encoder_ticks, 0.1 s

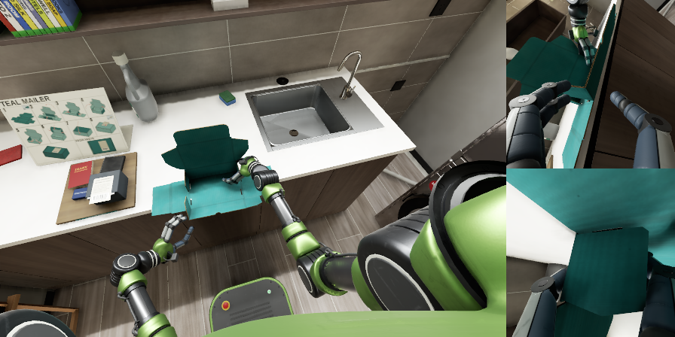R joints -8 2 85 17 -18 -143, 631 -54 943, 46 65 -60, -88 44 -19, 54, tips 0 -15 147, 12 56 147, -12 56 146. L joints 29 -18 97 50 -86 -73, 425 162 941, 67 -74 -6, -30 -20 -93, 58, tips 0 38 145, 12 -36 147, -12 -37 147. Torso joints 749. Base. Camera 96 -18 1743, 53 -14 -83, -26 -97 0
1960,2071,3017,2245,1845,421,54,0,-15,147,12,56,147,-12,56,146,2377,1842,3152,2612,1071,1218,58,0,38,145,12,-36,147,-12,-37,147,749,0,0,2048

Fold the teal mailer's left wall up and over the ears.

1954,2067,2998,2236,1880,404,39,0,-11,146,12,52,148,-12,57,146,2415,1924,2997,2647,976,1353,58,0,38,145,12,-37,147,-12,-37,147,748,0,0,2048
